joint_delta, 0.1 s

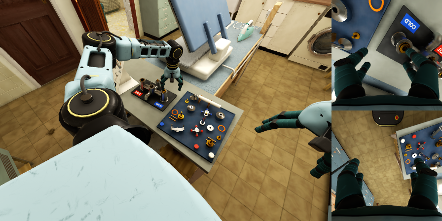R joints 107 21 -87 99 107 -96 -11, 411 -18 332, 0 0 -100, 0 100 0, 112, tips 19 -66 131, 19 66 131, -19 66 131, -19 -66 131. L joints 86 77 -103 83 90 -73 -33, 455 498 109, 0 2 -100, -77 63 1, 78, tips 19 47 131, 19 -47 131, -19 -47 131, -19 47 131. Torso joints 762. Base. Head 54 53. Camera 97 62 633, 35 48 -81, 81 -59 0

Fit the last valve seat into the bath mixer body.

L497495504500507501463499t500500500i500500500m500500500r500500500 B500500500
